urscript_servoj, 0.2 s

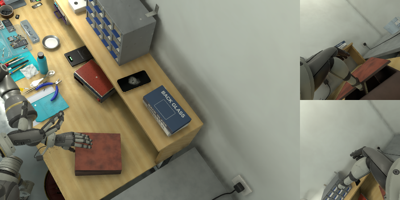R joints 94 18 -52 126 -145 66 -35, 468 141 635, 5 100 0, 100 -5 -3, 81, tips 13 -10 103, 18 89 104, 3 90 105, -11 90 102, -24 88 86. L joints 9 48 -40 117 -54 -56 95, 533 240 122, 72 12 -68, -67 -11 -73, 81, tips 13 11 103, 18 -89 104, 3 -90 105, -11 -90 102, -24 -88 86. Torso joints 248. Camera 705 -232 1466, 4 50 -86, 97 19 16
servoj([1.6334, 0.3202, -0.9045, 2.2071, -2.5222, 1.1586, -0.6133]) # right
rq_move(0) # right
set_thumb([0.013, -0.010, 0.103]) # right
set_index([0.018, 0.089, 0.104]) # right
set_middle([0.003, 0.090, 0.105]) # right
set_ring([-0.011, 0.090, 0.102]) # right
set_little([-0.024, 0.088, 0.086]) # right
servoj([0.1554, 0.8305, -0.6921, 2.0485, -0.9388, -0.9766, 1.6515]) # left
rq_move(0) # left
set_thumb([0.013, 0.011, 0.103]) # left
set_index([0.018, -0.089, 0.104]) # left
set_middle([0.003, -0.090, 0.105]) # left
set_ring([-0.011, -0.090, 0.102]) # left
set_little([-0.024, -0.088, 0.086]) # left
set_torso([0.248])

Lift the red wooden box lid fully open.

servoj([0.1510, 0.8401, -0.6953, 2.0662, -1.0760, -1.0025, 1.7273]) # left
set_thumb([0.012, 0.007, 0.104]) # left
set_middle([0.003, -0.089, 0.105]) # left
